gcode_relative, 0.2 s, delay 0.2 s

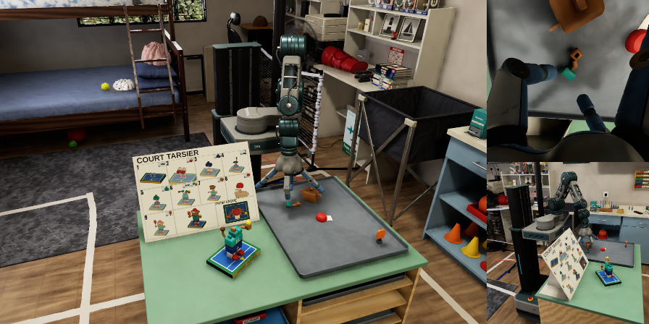R 406 34 71, 11 1 -99, 85 -53 9, 50, tips 0 -34 157, 124 0 139, 0 34 157, -124 0 138. Base. Camera 1481 -499 839, -84 27 -47, 31 95 0

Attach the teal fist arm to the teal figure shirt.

G91 G1 X1.4 Y0.0 Z-14.2 A0.3 B1.1 C0.0 S40.3
M100 (thumb) 0.0 -1.3 1.1
M100 (index) 2.7 0.0 -1.8
M100 (middle) 0.0 2.1 1.0
M100 (ring) -2.7 0.0 -1.3
